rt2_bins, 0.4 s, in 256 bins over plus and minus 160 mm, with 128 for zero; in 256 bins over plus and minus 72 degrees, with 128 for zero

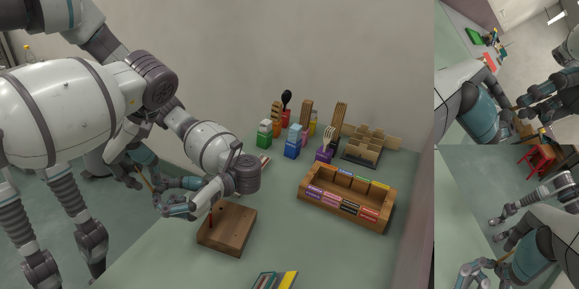R 488 126 217, 19 27 -94, -75 -58 -32, 11, tips 21 36 153, 23 81 155, 9 54 93. L 500 132 176, -75 -65 7, -65 76 7, 0, tips 26 -45 134, 28 -67 135, 8 -56 79. Camera 976 -158 706, -56 59 -58, 73 68 0

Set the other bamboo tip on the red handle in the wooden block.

0 130 128 127 128 128 129 231 128 128 128 128 128 128 128 128 128 128 128 128 128 128 128 255 128 128 128 128 128 128 128 128 128
